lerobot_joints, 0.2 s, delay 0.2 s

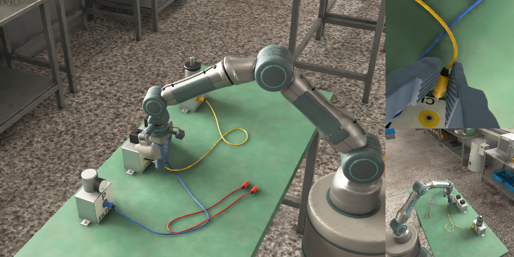R joints -25 39 79 0 62 16, 606 274 46, -1 0 -100, -15 99 0, 12. Torso joints 21. Base. Camera -301 1374 1180, 47 -67 -57, -82 -57 -1
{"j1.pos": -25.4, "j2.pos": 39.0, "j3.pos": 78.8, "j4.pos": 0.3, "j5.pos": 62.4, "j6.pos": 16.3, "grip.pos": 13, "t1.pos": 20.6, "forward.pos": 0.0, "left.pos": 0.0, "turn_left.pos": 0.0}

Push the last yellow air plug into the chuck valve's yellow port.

{"j1.pos": -25.2, "j2.pos": 39.2, "j3.pos": 78.6, "j4.pos": 0.3, "j5.pos": 62.1, "j6.pos": 16.1, "grip.pos": 0, "t1.pos": 20.6, "forward.pos": 0.0, "left.pos": 0.0, "turn_left.pos": 0.0}
